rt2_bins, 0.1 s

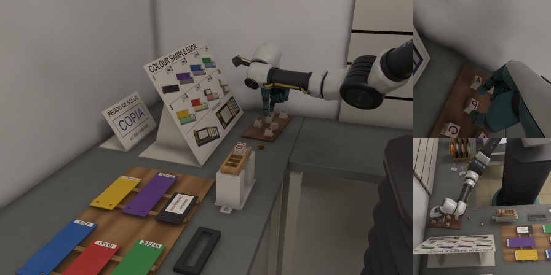R 400 -693 53, 3 -1 -100, -25 -97 0, 16, tips 15 25 125, 15 69 125, 6 43 74, -10 40 66, -21 39 60. Base. Camera 271 501 496, 25 -87 -42, -96 -27 -1

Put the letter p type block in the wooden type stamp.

0 128 128 126 128 128 128 211 128 128 128 128 128 128 128 128 128 128 128 128 128 128 128 128 128 128
